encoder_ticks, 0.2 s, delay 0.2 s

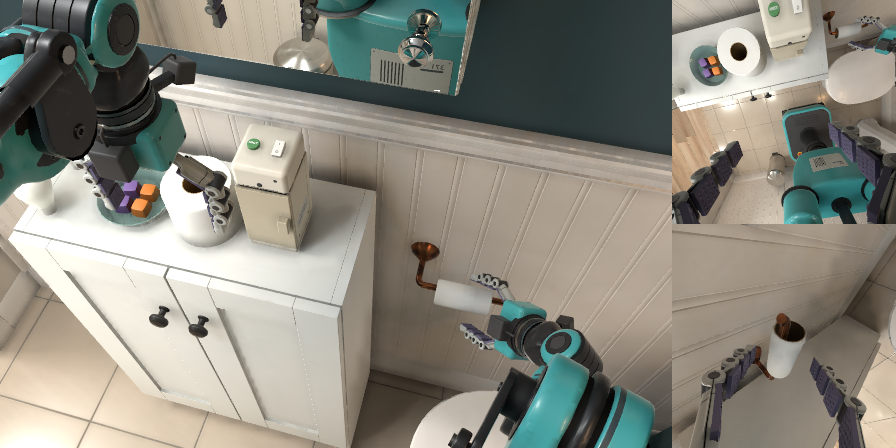R joints 18 69 159 44 68 52, 696 -222 672, 56 50 -66, -77 0 -64, 80. L joints -3 4 91 0 90 3, 485 152 1114, 0 0 -100, 0 -100 0, 116. Torso joints 76. Camera 163 -146 1663, 53 17 -83, 27 -96 -3
2254,2836,3856,2553,2820,2636,80,2012,2095,3082,2048,3071,2084,116,76

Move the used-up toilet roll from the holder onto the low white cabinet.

2220,2896,3842,2542,2796,2663,80,2012,2094,3082,2048,3071,2084,116,76
